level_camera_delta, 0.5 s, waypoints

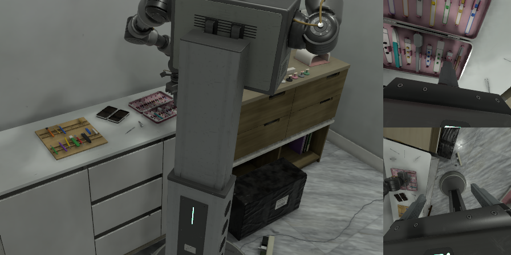R 312 556 1660, 0 100 0, 91 0 -41, 110. L -13 1026 1807, 0 100 -1, 72 0 70, 0. Base. Camera 1828, 3 54 84, 100 -6 0

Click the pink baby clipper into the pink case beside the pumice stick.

L500515500500500500500 B500500500
